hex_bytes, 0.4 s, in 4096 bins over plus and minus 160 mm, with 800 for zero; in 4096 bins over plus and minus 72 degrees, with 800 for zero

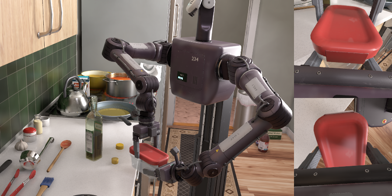R 31 622 1253, 6 100 -7, 73 0 68, 97. L 62 678 1217, -65 30 70, 73 0 68, 78. Camera 718, 2 30 95, 100 -5 0

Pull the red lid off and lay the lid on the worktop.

7F47F9785800800800351800800800800800800605
